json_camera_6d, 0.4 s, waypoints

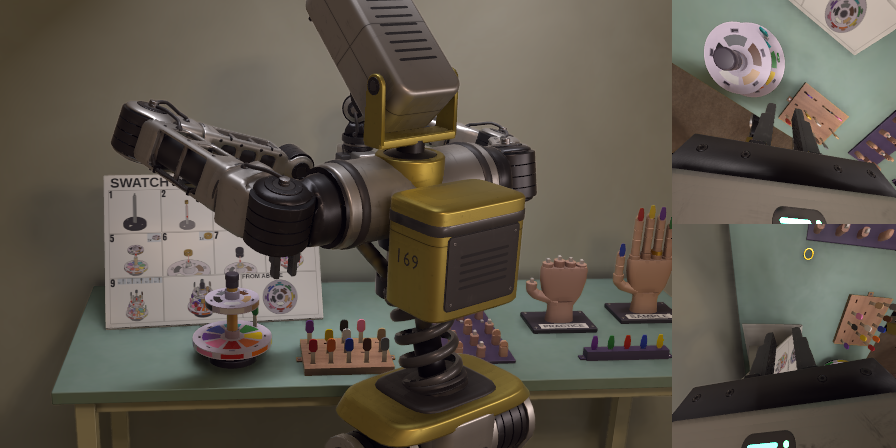R 43 -41 1889, -3 95 31, 41 29 -86, 24. L -97 85 1650, -10 90 42, 87 -13 48, 24. Base. Camera 774, 3 -95 -31
{"right": {"position": [0.043, -0.041, 1.889], "rotation": [0.911, -0.103, 0.400, 0.412, 0.290, -0.864], "gripper": 0.024}, "left": {"position": [-0.097, 0.085, 1.650], "rotation": [-0.483, -0.416, 0.771, 0.870, -0.127, 0.476], "gripper": 0.024}, "base": [0.000, 0.000, 0.000]}

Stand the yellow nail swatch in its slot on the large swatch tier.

{"right": {"position": [0.042, -0.041, 1.889], "rotation": [0.910, -0.106, 0.400, 0.413, 0.291, -0.863], "gripper": 0.024}, "left": {"position": [-0.016, 0.164, 1.676], "rotation": [-0.122, -0.465, 0.877, 0.991, -0.015, 0.130], "gripper": 0.024}, "base": [0.000, 0.000, 0.000]}
